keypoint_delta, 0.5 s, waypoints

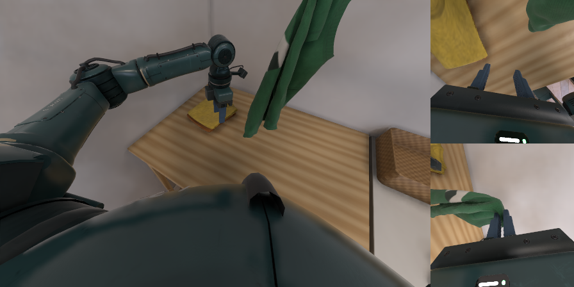R 208 19 374, 28 48 83, 17 -88 45, 7. L 14 359 411, 0 100 -1, 30 -1 -95, 51. Base. Head 14 53. Camera 1277, 0 79 61, 100 0 0

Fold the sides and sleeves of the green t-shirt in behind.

R495501494500499500500499500 B500500500
